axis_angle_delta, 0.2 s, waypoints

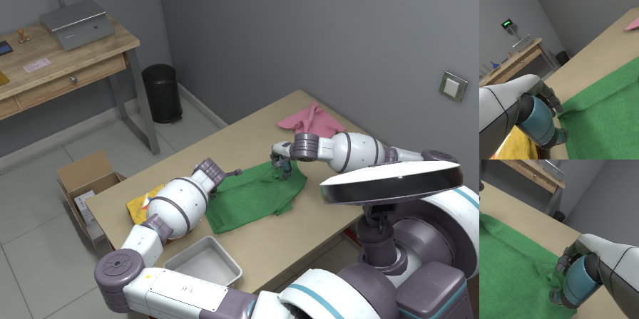R 697 -278 91, 4 -1 -100, 96 -29 5, 38, tips 22 29 153, 30 87 154, 6 87 155. L 804 -12 90, 5 -3 -100, -96 27 -6, 35, tips 21 -30 153, 30 -86 154, 6 -86 154. Base. Camera -141 536 1307, 57 -42 -70, -63 -77 -5

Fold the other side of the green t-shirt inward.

right position: -1.7 1.2 0.0; rotation: -0.27 -0.96 0.00 4.5; gripper: 3.8; thumb: 0.0 0.0 0.0; index: 0.0 0.0 0.0; middle: 0.0 0.0 0.0
left position: -1.0 0.4 0.2; gripper: 4.0; thumb: 0.0 0.3 0.0; index: 0.0 -0.2 0.0; middle: 0.0 -0.2 0.0
base: 0.0 0.0 0.0
